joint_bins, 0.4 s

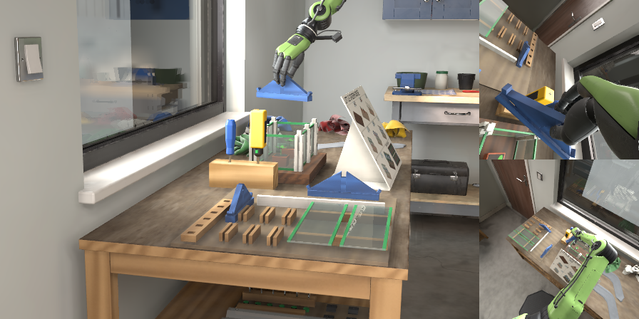R joints -57 123 79 -3 105, 537 -563 304, 5 -34 -94, 99 13 0, 10, tips 15 35 124, 24 59 125, 7 59 126, -10 37 62. Torso joints 880. Base. Camera 1957 796 451, -66 -72 -19, -74 67 0

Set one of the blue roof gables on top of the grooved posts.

128 129 128 128 129 0 128 128 128 128 128 128 128 128 128 128 128 128 128 134 128 110
